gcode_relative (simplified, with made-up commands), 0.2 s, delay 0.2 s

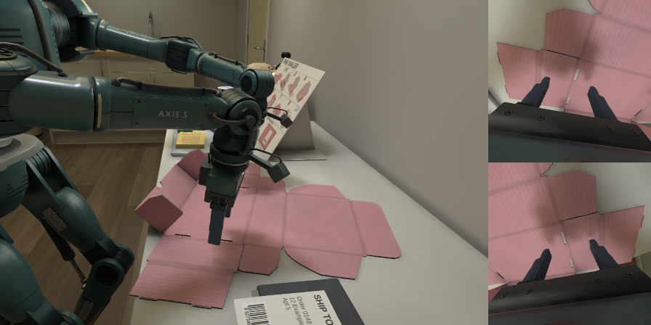R 557 -148 849, -13 3 -99, 0 -100 -3, 74. L 555 103 851, -13 -3 -99, 2 -100 3, 74. Base. Camera 667 -641 1179, -13 91 -39, 99 16 3

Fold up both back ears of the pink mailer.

T1 G91 G1 X22.9 Y-7.5 Z-2.9 A0.4 B-7.7 C0.0 S100.4
T2 G91 G1 X22.5 Y7.5 Z-2.0 A-0.8 B-8.0 C0.4 S100.4
